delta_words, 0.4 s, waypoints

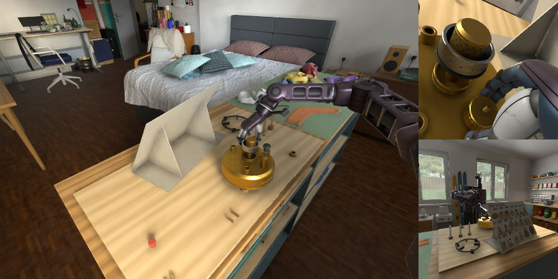R 152 458 622, 5 99 -17, -97 0 -25, 41, tips 12 13 105, 20 66 106, 5 66 105, -8 34 55, -18 33 50. Base. Camera 573, -1 58 82, 100 1 0

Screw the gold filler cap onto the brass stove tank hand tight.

R left 2 near 1 ccw 21 open 1t500500500i500500500m500501500r500500499l501500499 B500500500
